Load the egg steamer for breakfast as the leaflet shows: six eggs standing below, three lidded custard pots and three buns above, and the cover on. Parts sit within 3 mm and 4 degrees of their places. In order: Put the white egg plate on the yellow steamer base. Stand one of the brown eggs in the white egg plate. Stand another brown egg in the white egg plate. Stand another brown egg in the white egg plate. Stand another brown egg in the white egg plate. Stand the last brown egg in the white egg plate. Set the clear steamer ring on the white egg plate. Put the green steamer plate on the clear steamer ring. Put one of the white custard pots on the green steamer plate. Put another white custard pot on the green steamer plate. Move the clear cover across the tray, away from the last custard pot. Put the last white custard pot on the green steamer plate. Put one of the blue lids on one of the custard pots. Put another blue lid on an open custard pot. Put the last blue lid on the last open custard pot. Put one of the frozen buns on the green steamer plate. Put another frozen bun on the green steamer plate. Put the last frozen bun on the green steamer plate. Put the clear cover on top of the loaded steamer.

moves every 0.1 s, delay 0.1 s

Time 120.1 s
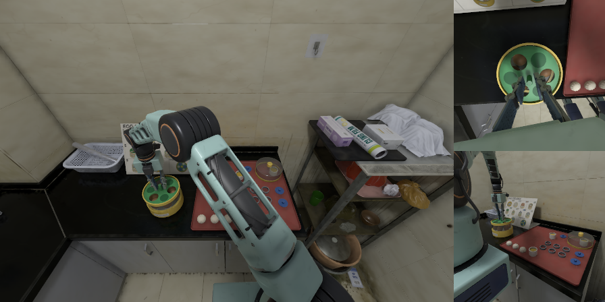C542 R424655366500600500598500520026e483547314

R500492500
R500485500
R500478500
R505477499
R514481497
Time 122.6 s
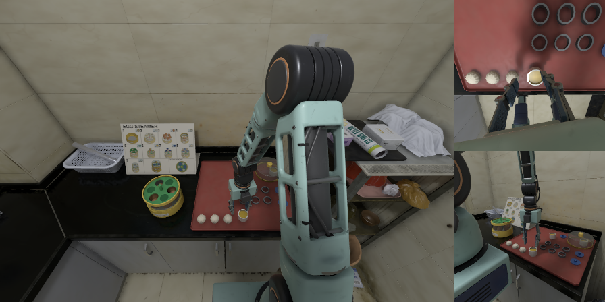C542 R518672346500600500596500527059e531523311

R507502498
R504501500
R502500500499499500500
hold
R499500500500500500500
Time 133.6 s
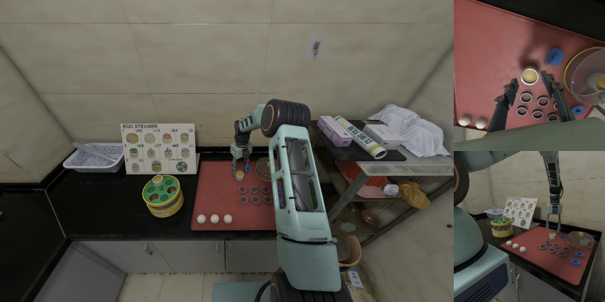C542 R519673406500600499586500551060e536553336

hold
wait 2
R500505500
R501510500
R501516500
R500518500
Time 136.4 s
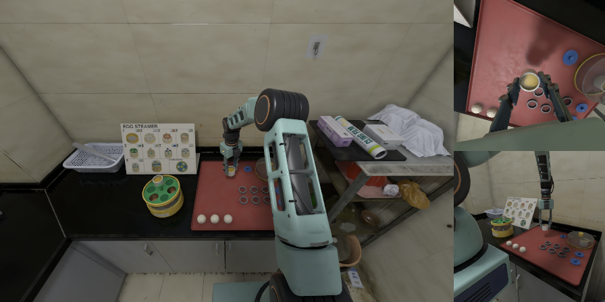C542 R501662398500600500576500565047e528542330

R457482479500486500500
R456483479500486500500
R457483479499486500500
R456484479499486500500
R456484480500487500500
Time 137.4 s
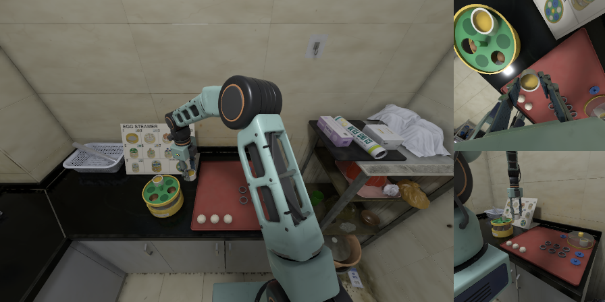C542 R455646376501600500534500594047e510536320

R463492482499487500500
R469495485500487500500
R478499489500489501500
R488501494500494501500
R494502498500497500500
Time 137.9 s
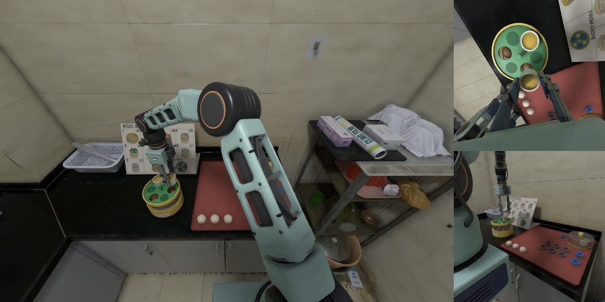C542 R437642367501600500511500599047e502538319

R497501499500498500500
hold
R500500500
hold
hold
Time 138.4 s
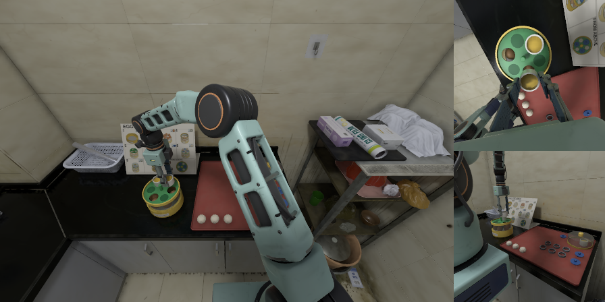C542 R435643366500600500508500600047e501539319

hold
hold
R500505499
R499512499
R499520499
R500525500
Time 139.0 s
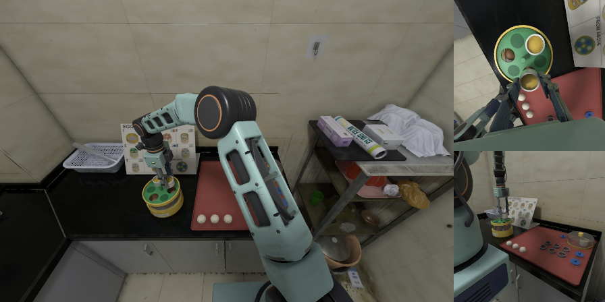C542 R435648366500600500508500600047e500541320

R500521500
R500515499
R500510500
R501507500
R500504500
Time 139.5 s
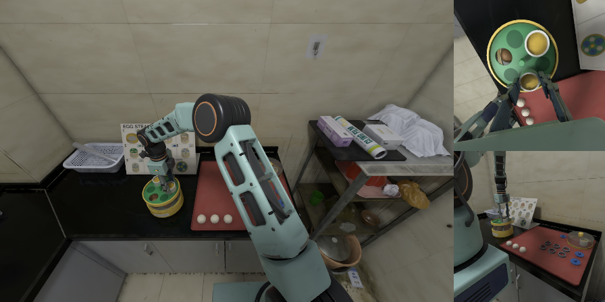C542 R435656366500600500507500600047e499544322

R500501500
hold
hold
R500501500500500500510
hold
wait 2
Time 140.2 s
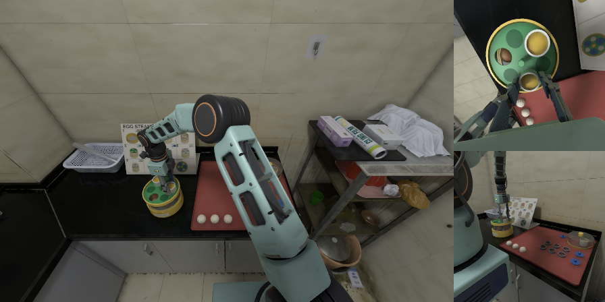C542 R435656366500600500508500600057e498544322

R500497500
R500492500
R500484500
R500477500
R505475502
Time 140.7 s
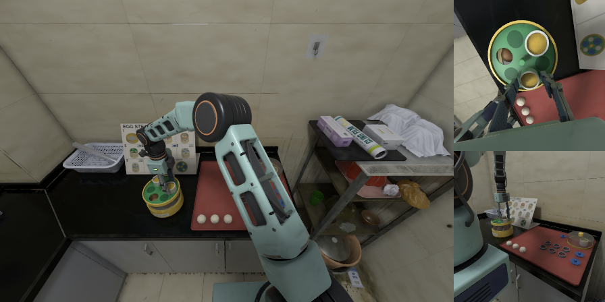C542 R435653366500600500507500600057e499543321

R513477505500501500500
R525485510500503500489
R538493516500506500500
R546499519499509500500e527492504
R548502520499511500500e527494505
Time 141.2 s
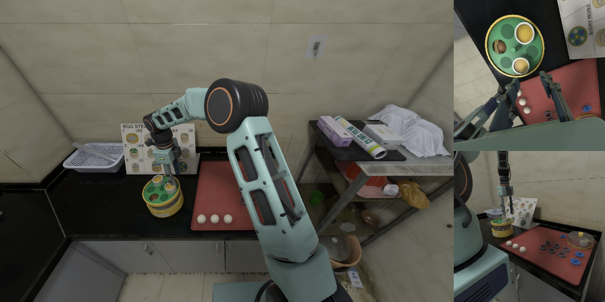C542 R448643371500600500514500599046e510535320

R549505520500512499500e525495504
R549506519500512499500e522497503
R547506519500512500500
R549507520500513500500
R549508520500513500500
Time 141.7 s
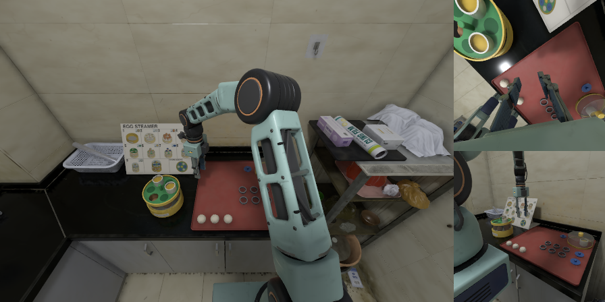C542 R472645381500600500534500594046e521533321

R548509520500512500500
R548509520500512499500
R547508520500513499500
R549509520500513500500
R548509519500512500500
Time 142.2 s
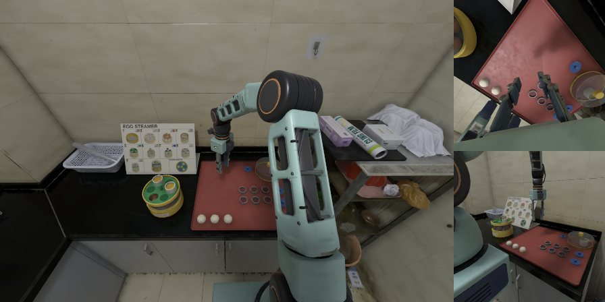C542 R501650393500600500558500582046e533536325

R549510519500513500500
R547510520501513500500
R549510520501512499500
R547509519500512500500
R548509520500513500500
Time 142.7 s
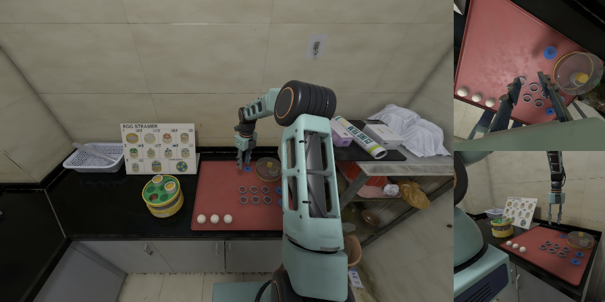C542 R528656404500600500575500566046e543543330

R548510520500513500500
R547510519501512499500
R545510518501512499500
R541509517501512500500
R533507514500510500500
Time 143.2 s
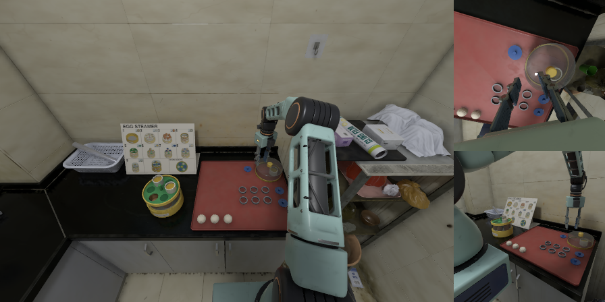C542 R553661414500600499589500546046e553555335

R524504510500508499500
R514503506501505499500
R508502503
R504500502500501500500
hold
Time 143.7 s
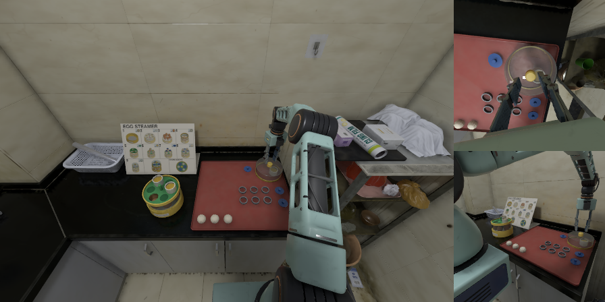C542 R563663418500600500593500536046e555561337

hold
hold
hold
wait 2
R501504499
R501509499
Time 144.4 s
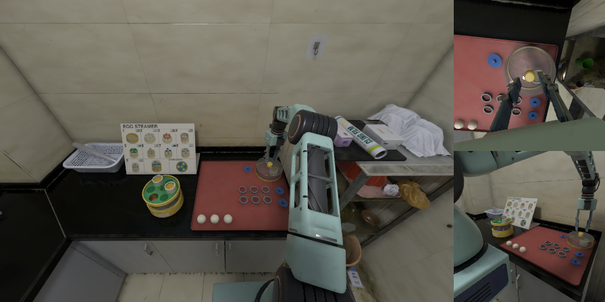C542 R563663418500600499593500536046e555561337

R501514500
R500515500
R500513500
R500508500
R500504500
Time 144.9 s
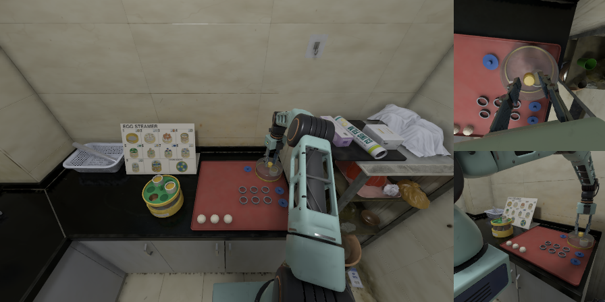C542 R564670418500600499593501536046e556565339

hold
hold
hold
R500500500501500500460
R500500500500500500460
R500499500500500500460
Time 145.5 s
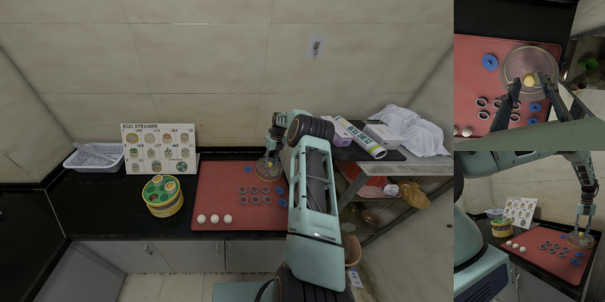C542 R563670418500600500593500536041e556565338

R500500500500500500464
hold
hold
R500497500
R500491500
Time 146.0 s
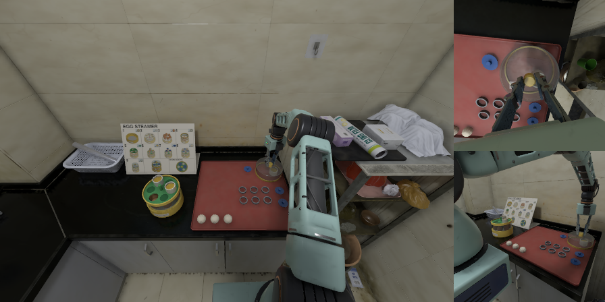C542 R564670418500600500593500536029e556564338

R500481500
R500471500
R494467499
R485472495
R472481491
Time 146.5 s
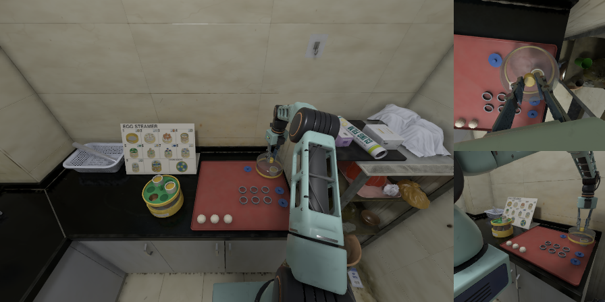C542 R562658418500600500593500536029e554556335

R459490487
R451497484
R448501483e481483493
R449503483
R450505483
